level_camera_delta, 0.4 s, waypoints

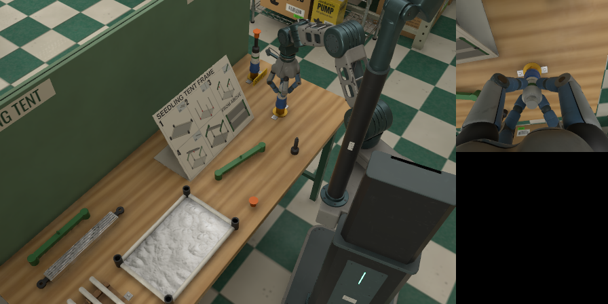R 227 1204 1326, 0 100 -1, 100 0 -2, 30, tips 0 -24 157, 24 0 157, 0 25 157, -24 0 157. Base. Camera 1336, 0 77 64, 100 0 0

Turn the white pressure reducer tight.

R500500500500552500486t500501500i498500499m500498499r502500499 B500500500
